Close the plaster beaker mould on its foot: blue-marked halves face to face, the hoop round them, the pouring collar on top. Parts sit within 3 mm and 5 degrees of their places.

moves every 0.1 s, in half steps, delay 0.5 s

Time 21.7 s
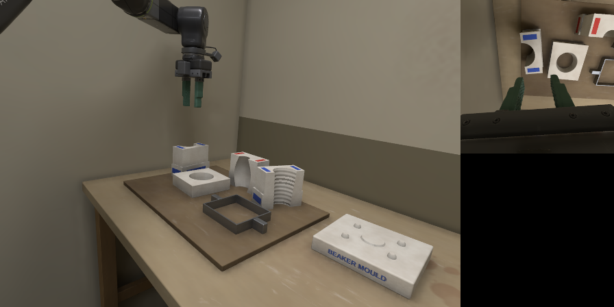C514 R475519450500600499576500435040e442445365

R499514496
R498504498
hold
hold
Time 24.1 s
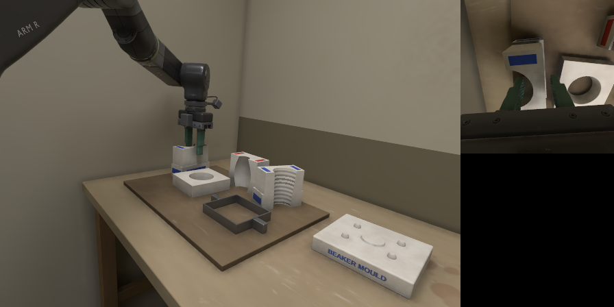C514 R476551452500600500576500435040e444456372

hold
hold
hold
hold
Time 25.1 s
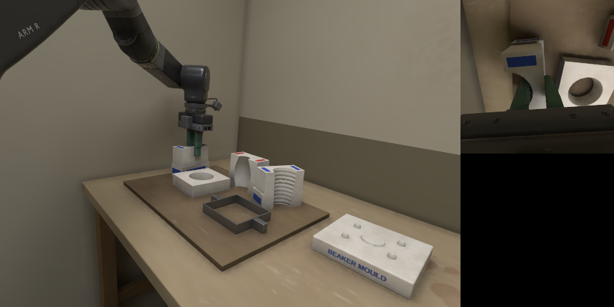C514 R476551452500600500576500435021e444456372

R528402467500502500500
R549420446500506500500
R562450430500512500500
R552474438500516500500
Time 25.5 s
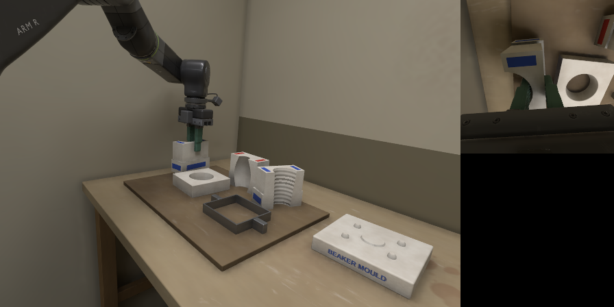C514 R476543451500600500576500435021e443452369

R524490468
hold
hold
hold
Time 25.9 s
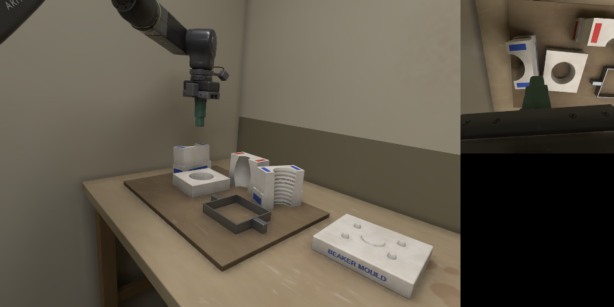C514 R484525443500600500574500432000e447440360

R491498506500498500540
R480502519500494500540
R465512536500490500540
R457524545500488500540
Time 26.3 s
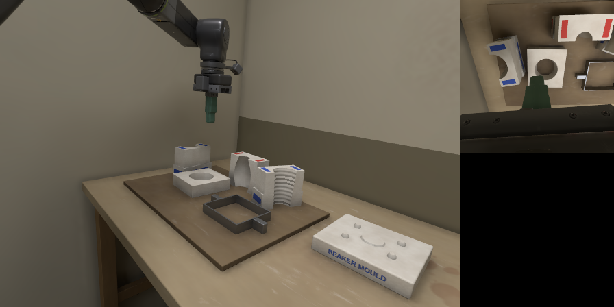C514 R489523438500600500570500428000e448438358

R460544541500490500522
R470558529
R485552516
R493534503
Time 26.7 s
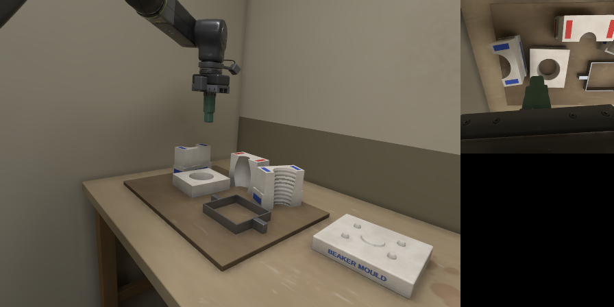C514 R486523441500600500572500430008e447441361

R498516498
hold
hold
hold
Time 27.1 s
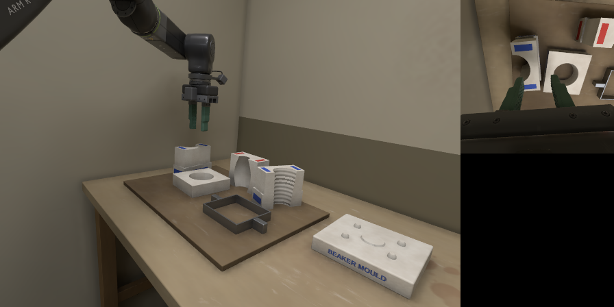C514 R478533449500600499575500434041e444449367

R500506498
R500518498
R500534498
R498542498
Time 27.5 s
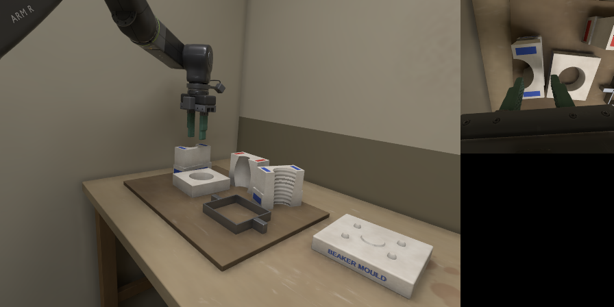C514 R478537450500600500575500434041e444450368

R498542498
R499536496
R501530496
R500520498
R500508498
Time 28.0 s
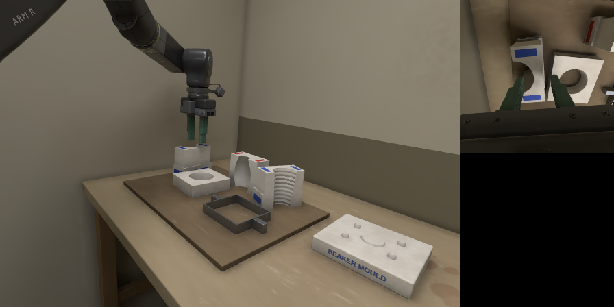C514 R478542450500600500575500434041e444452370

hold
hold
R500498498502500500460
hold
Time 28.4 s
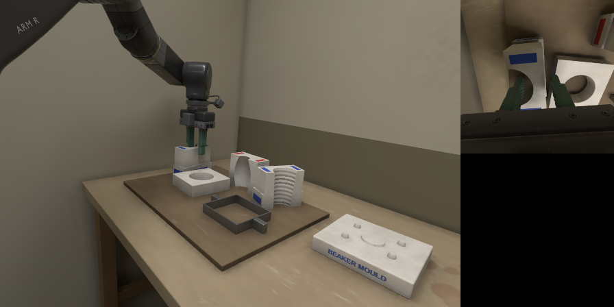C514 R478550450500600500575500434041e445455371

hold
hold
hold
hold
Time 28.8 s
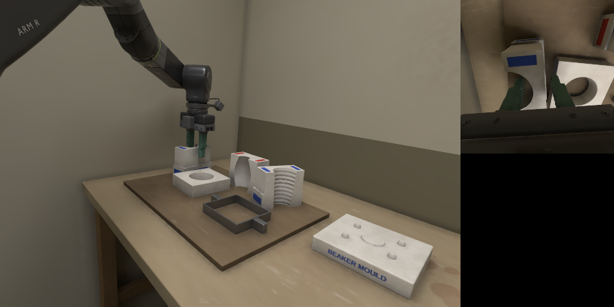C514 R478551450500600500575500434041e445455371

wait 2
R498484498
R498466498
R500438498500500500500
R503416494
R513402482
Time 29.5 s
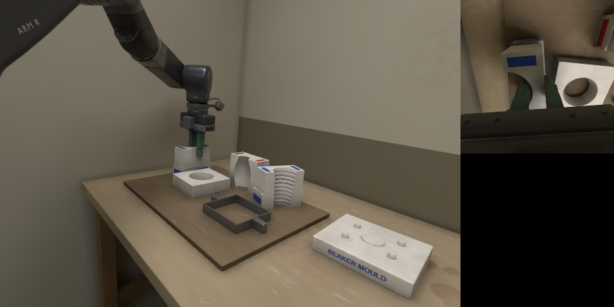C514 R478551450500600501575501434021e445455371

R528400467500502500500
R549418446500506500500
R562442430500512500500
R567466425500524500500
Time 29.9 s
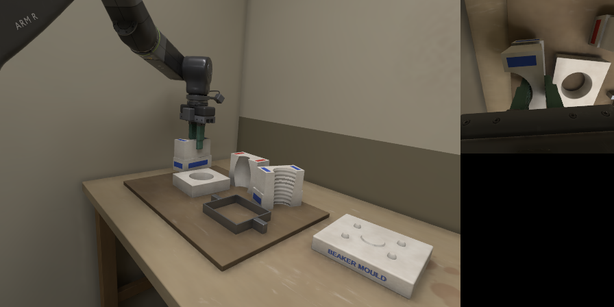C514 R478540450500600500575500434021e444450368

R566480427500534500500
R562490430500538500500
R557494433500538500500
R555496435500538500500
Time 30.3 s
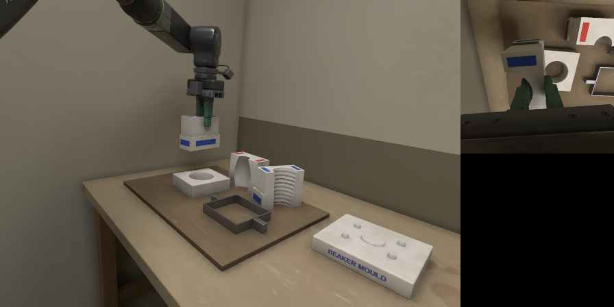C514 R487524439500600500572500431021e448439359

R556496437502540500500
R556496437502540500500
R554496437500538500500
R554496437500538500500
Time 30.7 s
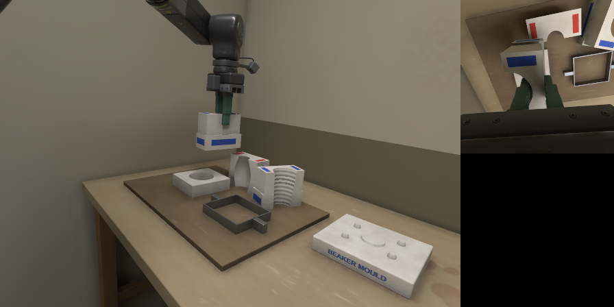C514 R501522425500600500551500414021e454432351

R554496437500538500500
R555494435500538500500
R556496437500540500500
R554496437500540500500
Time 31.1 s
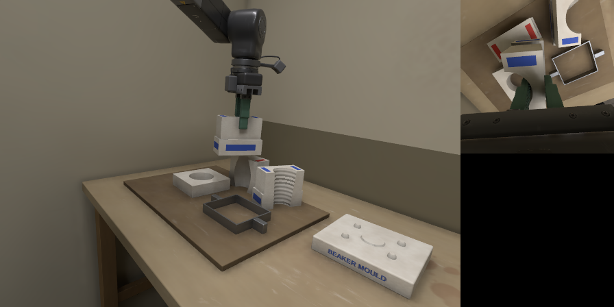C514 R513522412500600501524501403021e459429344

R554496437500538500500
R554494437500538500500
R554496437500538500500
R554496439500538498500
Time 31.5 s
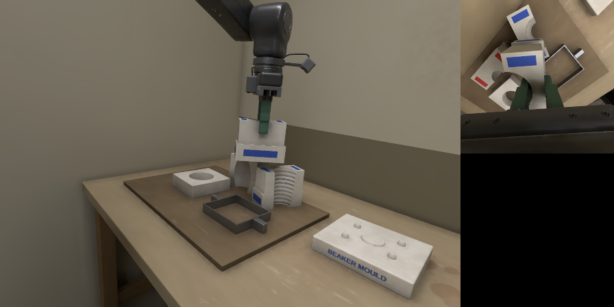C514 R525522398500600501495501400021e465427338

R554496439500540498500
R554496437500540500500
R557498435500538500500
R562504430500536500500
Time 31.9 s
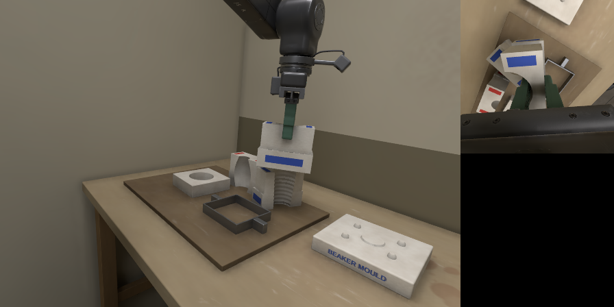C514 R537522385500600501467500406021e470426332

R564510426500532500500
R565528424500522500500
R559548432500512498500
R544564451
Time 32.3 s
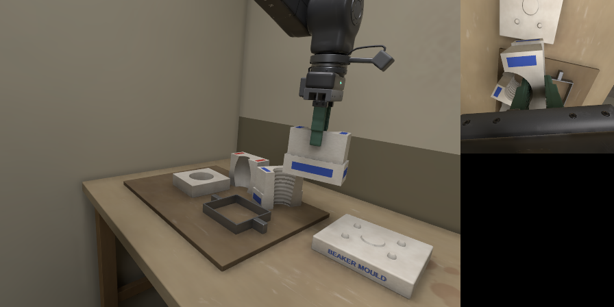C514 R549522372500600500441500419021e477426327

R523568472
R508554487
R501534496
R496514501
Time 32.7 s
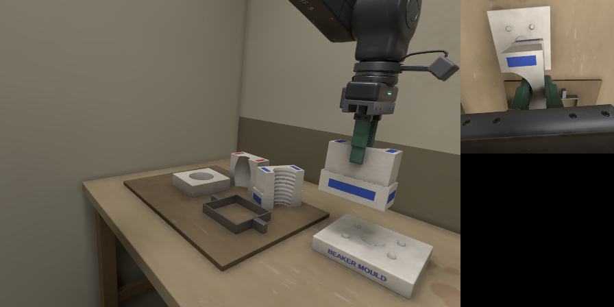C514 R563529357500600501428501431021e486430322

R496502501
R496496499500500500500
hold
R498494500
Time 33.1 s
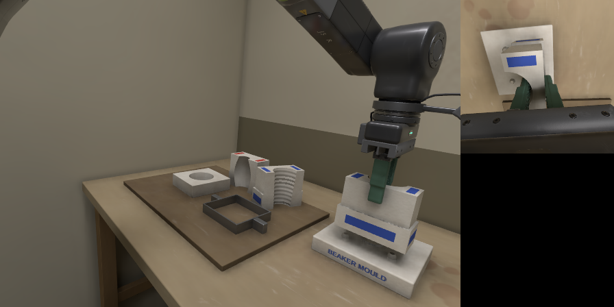C514 R567541353501600501427501431021e492436323

hold
R498498502
R498502502
R498504502
R498504502
R498504502
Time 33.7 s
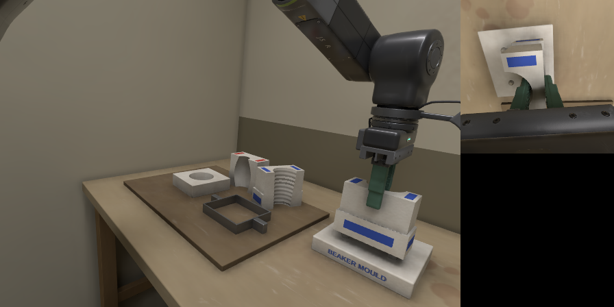C514 R567542353500600500427501431021e492436323

R498504500
R498506500
R498506500
R498504500
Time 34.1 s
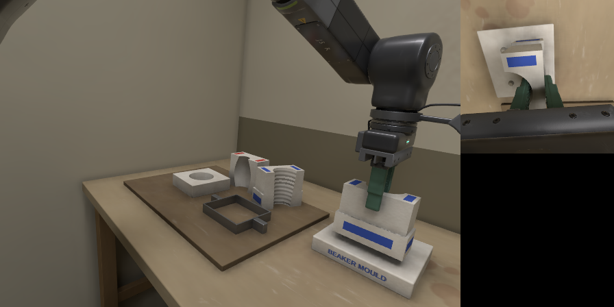C514 R567544353500600500427501431021e493437324

R498504500
R498502500
hold
hold
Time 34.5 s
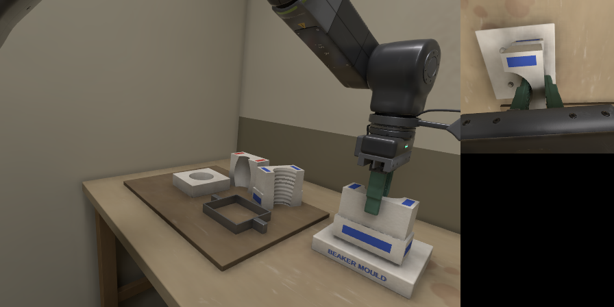C514 R567546353500600500427501431021e493438324

R498496500
hold
hold
hold
hold
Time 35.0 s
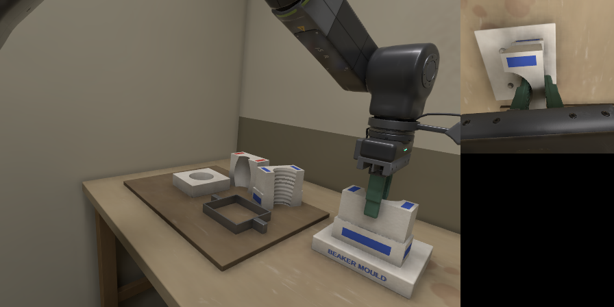C514 R567547353501600501427501431021e493438324

hold
hold
hold
R498498500500500500520
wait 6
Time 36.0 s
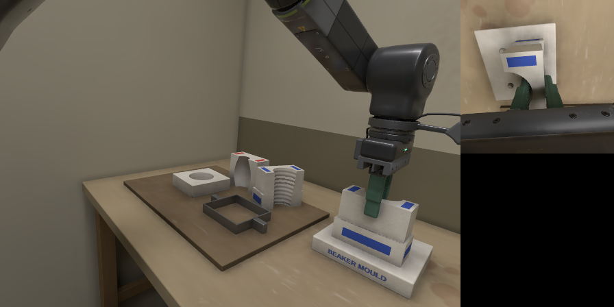C514 R567546353501600500427501431029e494438324

hold
R496498501
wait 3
R496488499
R496472499
R496446499
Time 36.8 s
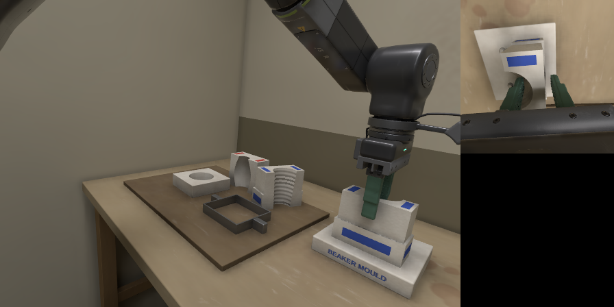C514 R567546354500600500427501431041e493438325

R498426502500498500500
R489408516500492500500
R478406533500486500500
R469424549500476500500
R463452560500466500500
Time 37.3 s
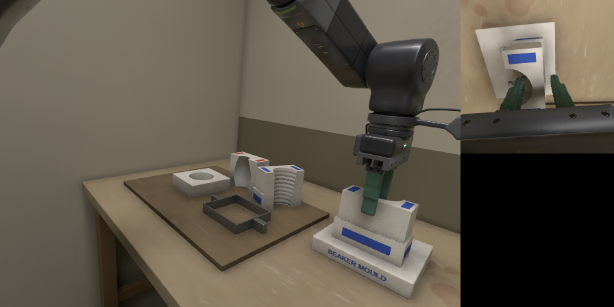C514 R566543354500600500427501431041e491435323

R461472566500460500500
R460482566500460500500
R460488566500462500500
R460494566500462500500
